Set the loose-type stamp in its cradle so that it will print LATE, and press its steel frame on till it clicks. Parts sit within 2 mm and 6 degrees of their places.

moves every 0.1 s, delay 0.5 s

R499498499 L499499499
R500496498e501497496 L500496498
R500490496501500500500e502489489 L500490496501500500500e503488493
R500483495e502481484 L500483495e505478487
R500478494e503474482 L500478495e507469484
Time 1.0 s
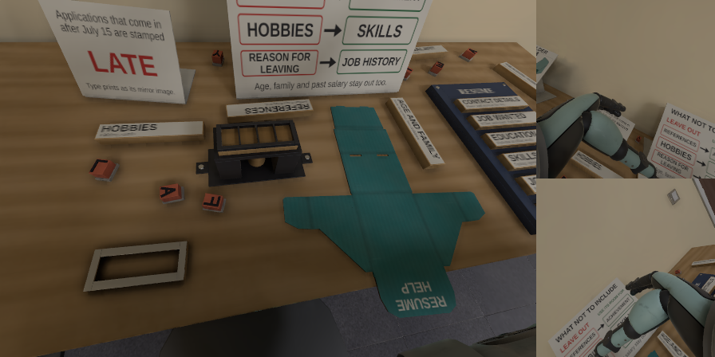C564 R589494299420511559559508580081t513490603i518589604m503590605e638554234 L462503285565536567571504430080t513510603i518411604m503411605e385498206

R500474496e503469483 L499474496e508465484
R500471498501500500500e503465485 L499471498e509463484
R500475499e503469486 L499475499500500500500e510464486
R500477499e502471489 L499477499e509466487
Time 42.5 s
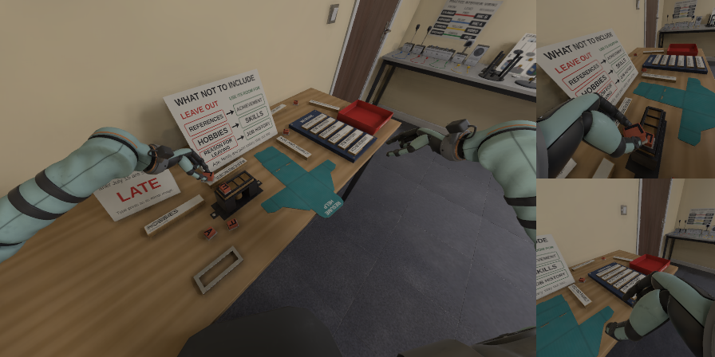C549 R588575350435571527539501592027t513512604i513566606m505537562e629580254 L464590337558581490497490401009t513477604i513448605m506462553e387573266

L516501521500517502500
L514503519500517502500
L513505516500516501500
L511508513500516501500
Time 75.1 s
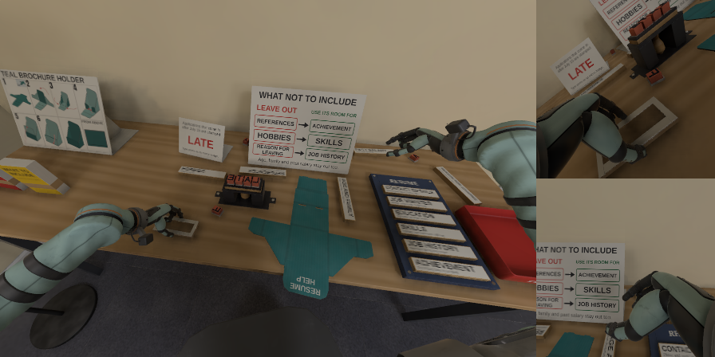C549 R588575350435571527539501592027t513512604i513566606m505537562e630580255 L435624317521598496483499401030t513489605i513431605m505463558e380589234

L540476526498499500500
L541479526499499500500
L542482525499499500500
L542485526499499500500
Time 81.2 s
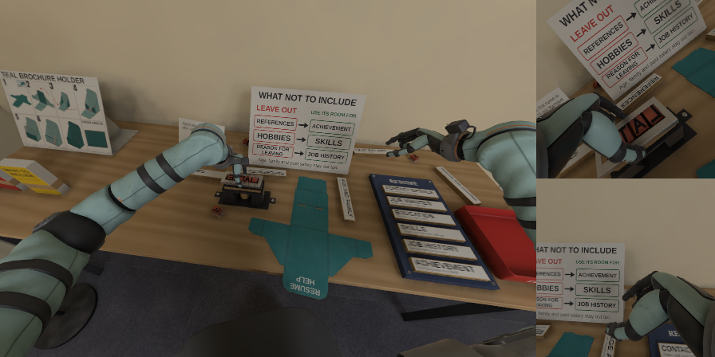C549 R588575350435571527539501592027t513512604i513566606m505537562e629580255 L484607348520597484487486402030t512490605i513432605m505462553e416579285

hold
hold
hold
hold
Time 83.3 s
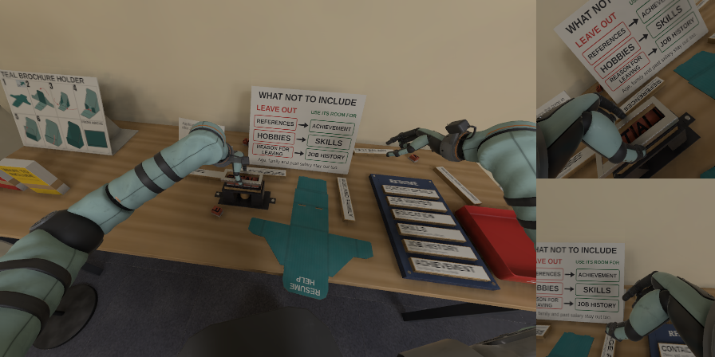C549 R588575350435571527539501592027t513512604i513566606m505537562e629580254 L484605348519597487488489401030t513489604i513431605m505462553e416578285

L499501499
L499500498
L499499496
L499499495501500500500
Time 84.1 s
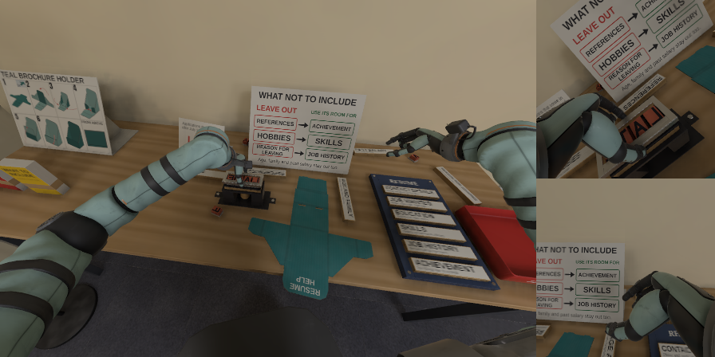C549 R588575350435571527539501592027t513512604i513566606m505537562e629580254 L484608348517598488489489401030t513489604i513431605m505462553e417579285

L500502500
L499502499502500500500
L499502498503500500500
L499502498503500499500
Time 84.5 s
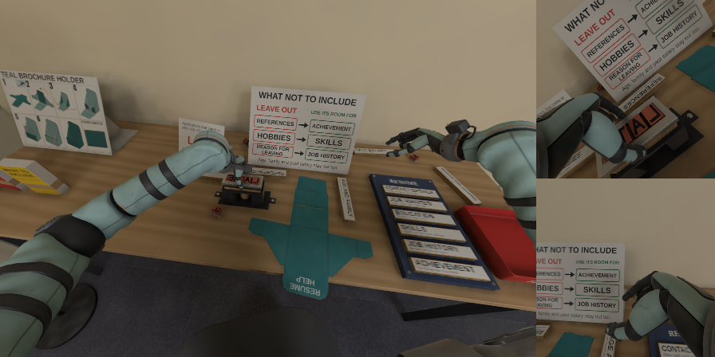C549 R588575350435571527539501592027t513512604i513566606m505537562e629580254 L484609348517598491489493401030t513489604i513431605m505462553e416580284

L499502498504500499500
L499501498504500500500
L499500499502500500500
L500499499
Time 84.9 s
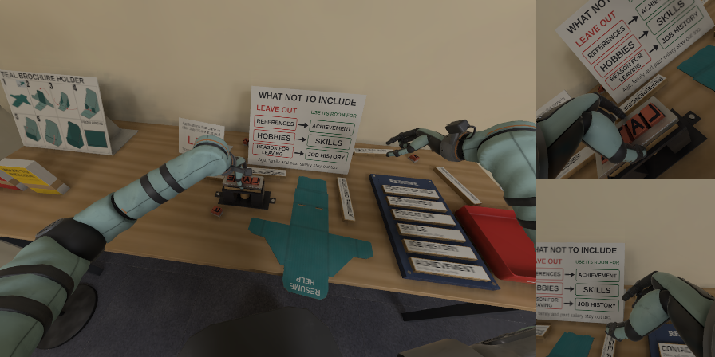C549 R588575350435571527539501592027t513512604i513566606m505537562e629580254 L484610348517598495489497401030t513489604i513431605m505462553e415582283

hold
hold
Lt501486498i501514498
Lt500498500i500502500
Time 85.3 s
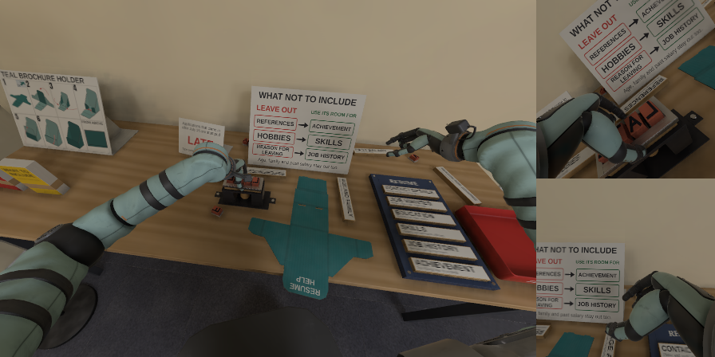C549 R588575350435571527539501592027t513512604i513566606m505537562e629580254 L484612348518598499489501401030t513489604i513431605m505462553e415584281

Lt500501500i500499500
Lt500501500i500499500
Lt500501500i500498500
Lt500502500i500498500
Lt500503500i500497500
Li500499500
L500497499m500501504
L501494499m500500505
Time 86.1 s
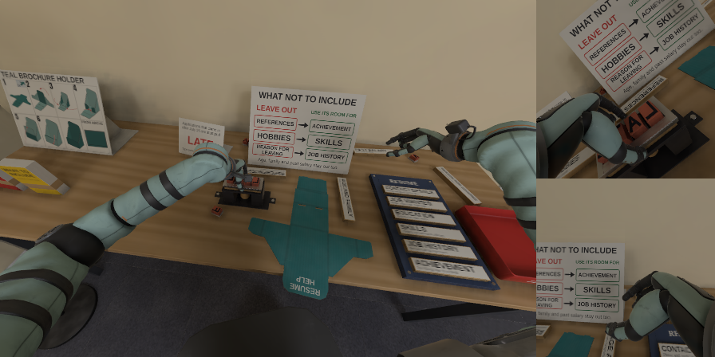C549 R588575350435571527539501592027t513512604i513566606m505537562e629580254 L485612348518598499489501401034t513492604i512429605m505462553e415584281

L503491499499500500500m500500505
L503490499t500499500m500500505
L503491499m500501504
Lm500501503
hold
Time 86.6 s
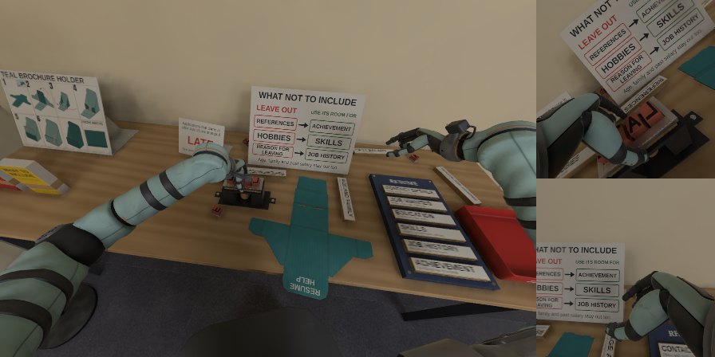C549 R588575350435571527539501592027t513512604i513566606m505537562e629580254 L485611348518598499489501401037t512495604i512427605m505463555e415583282

Lm500500501
hold
L499498499t500496500i500504500
Lt500490500i500510500
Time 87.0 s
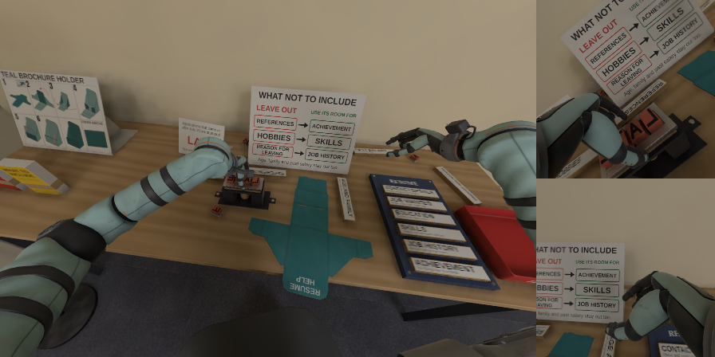C549 R588575350435571527539501592027t513512604i513566606m505537562e629580254 L486608348518598498489500401036t512494604i512427605m505463561e416582283

Lt501492500i501507500
Lt501500500i500501500
L499499499t500498500i500503500
L499500499t500490499i501512498
L499501499t499500500i500501500
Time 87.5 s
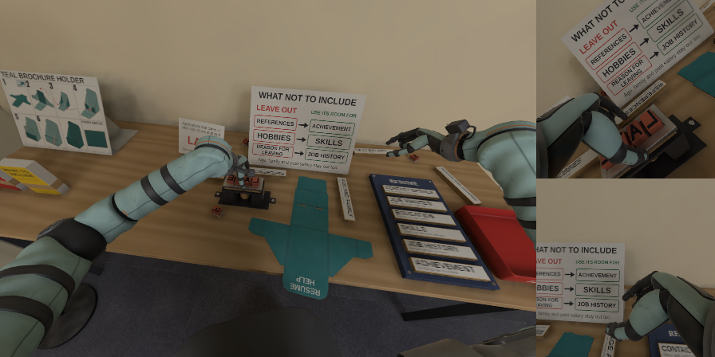C549 R588575350435571527539501592027t513512604i513566606m505537562e629580254 L486608348518598498489500401030t513490604i512431605m505463562e416581283

L499502498t500498500i500502500
L499503498t500502501i500497501
L500504499i500499500
L500507499
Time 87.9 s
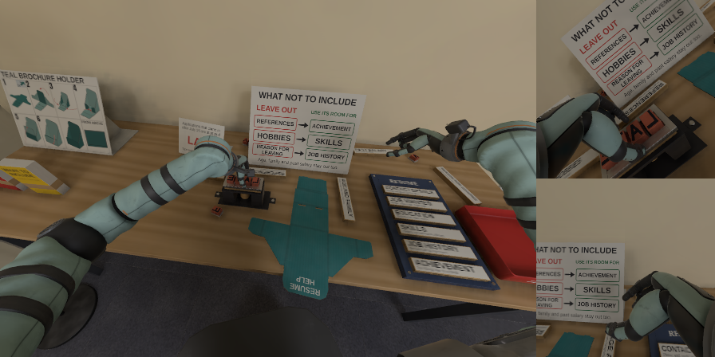C549 R588575350435571527539501592027t513512604i513566606m505537562e629580254 L486608348518598498489500401021t513485604i513438605m505463562e416582283

L499509499
L499511500t500501500
L499512500t500501500i499499500
L500513499
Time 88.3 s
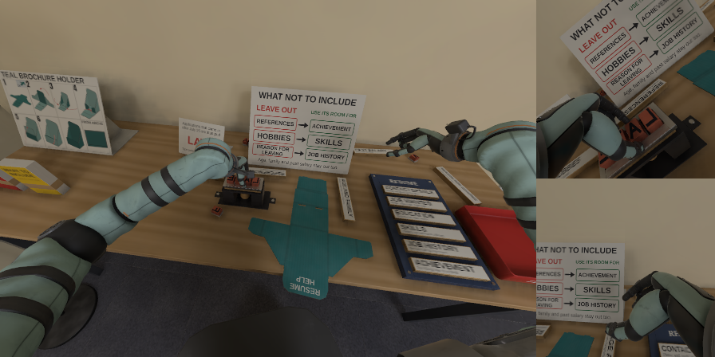C549 R588575350435571528539500592027t513512604i513566606m505537562e629580255 L486609348518598498489500401020t513484605i513439605m505463562e416582283

L500513500500500500500
L499513500
Lt501493499i501506499m500500499
Lt502486498i502514498m500500497
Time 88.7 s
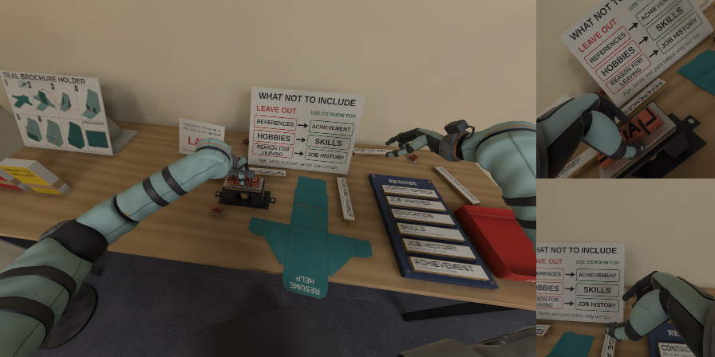C548 R588575351435571528539500592027t513512604i513566606m505537562e629580256 L486610349518598498489500401020t513484604i513438605m505463562e416583284

L499510499t502485497i502514497m500500498
L499503499t501491499i501507499
L499496501t500500501i499496501m500500502
L499489500t500507501i499492501
L499480498t500507501i499491501
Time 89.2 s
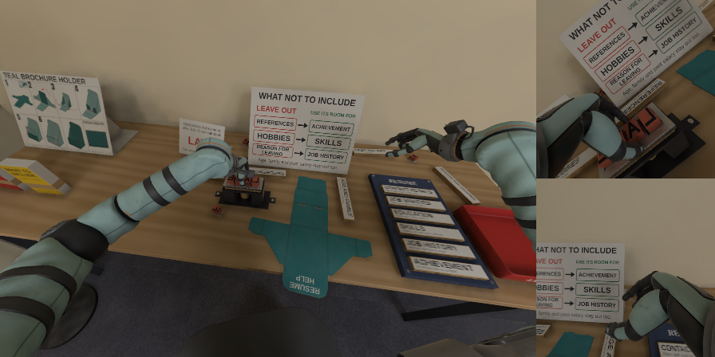C548 R588575351435571528539500592027t513512604i513566606m505537562e629580256 L486610349518598498489500401020t512484604i513439605m505463561e416582284

L500473497t500505500i500495500m500500501
L499467498t500502500
L498460499
L496457500
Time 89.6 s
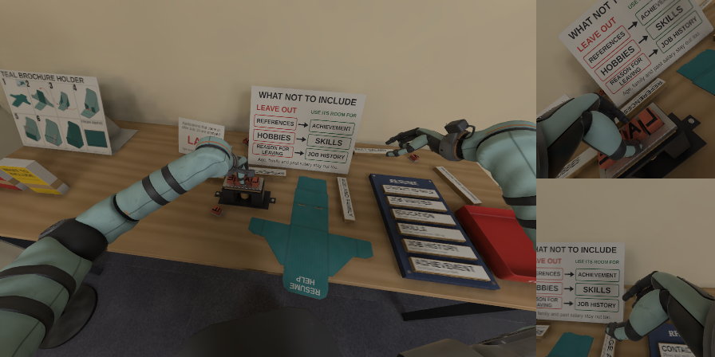C549 R588575350435571527539501592027t513512604i513566606m505537562e629580254 L486608348518598497489499401019t513483604i513439605m505463561e416581283

L496459499
L497468499t500499500
L498483499
hold
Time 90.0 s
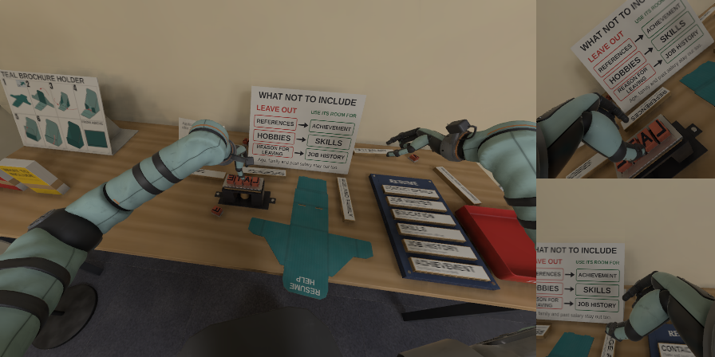C549 R588575350435571527539501592027t513512604i513566606m505537562e629580255 L486594348518598498489500401026t513487604i513434605m505463562e416574287

hold
hold
hold
hold
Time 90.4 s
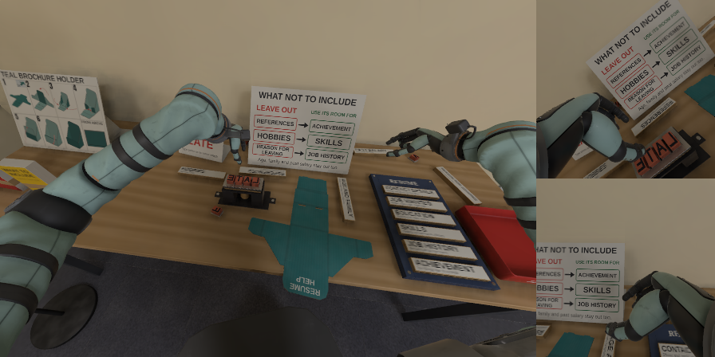C549 R588575350435571527539501592027t513512604i513566606m505537562e629580254 L485581348518598498489500401025t513487604i513434605m505463562e415566289

hold
hold
hold
hold
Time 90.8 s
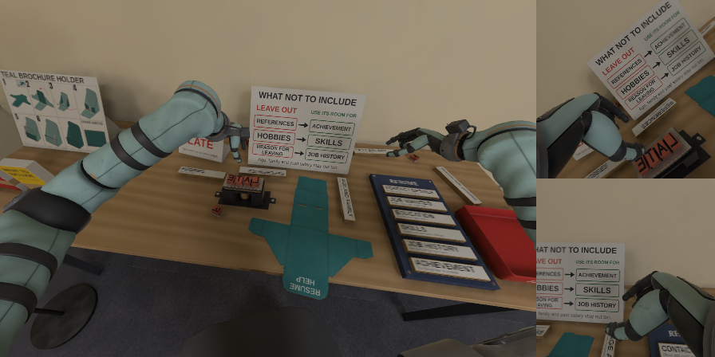C549 R588575350435571527539501592027t513512604i513566606m505537562e629580254 L485581348518598498489500401025t513487604i513434605m505463562e415566289

hold
L499499498
hold
hold
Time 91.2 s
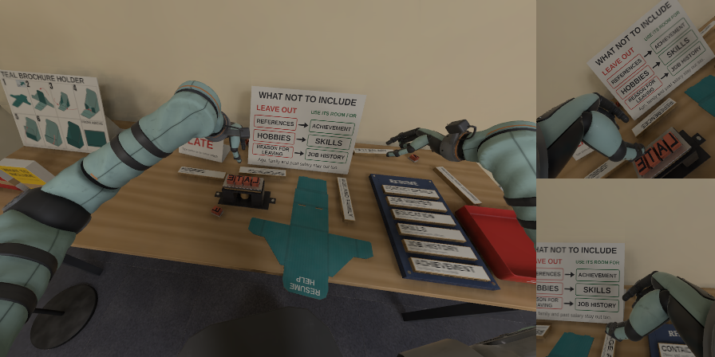C549 R588575350435571527539501592027t513512604i513566606m505537562e629580254 L485581348518598498489500401025t513487604i513434605m505463562e415566289

done
